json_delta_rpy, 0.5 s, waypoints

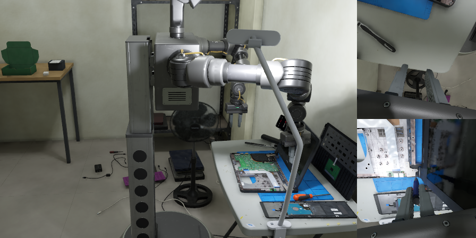R 523 -250 148, 6 -6 -100, 98 18 5, 11. L 373 216 115, 0 0 -100, -100 -5 0, 33. Base. Camera 0 -1473 803, 4 93 -36, 100 -4 1

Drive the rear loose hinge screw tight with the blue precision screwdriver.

{"right": {"position": {"x": 1.4, "y": -1.8, "z": -17.0}, "rotation": {"roll": -0.7, "pitch": 2.2, "yaw": 43.2}, "grip": 0.00}, "left": {"position": {"x": -0.1, "y": 0.0, "z": -0.1}}}
